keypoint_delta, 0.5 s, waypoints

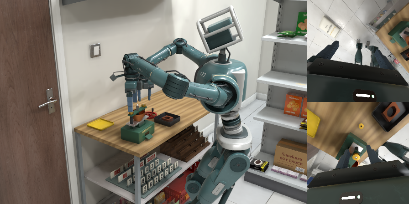R -57 697 1892, 0 100 0, 96 0 28, 51. L -97 550 1419, 0 100 0, 11 0 99, 110. Base. Camera 904, 0 35 93, 100 0 0

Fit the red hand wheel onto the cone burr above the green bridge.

R509560619534501461470499543 L500500500 B500500500
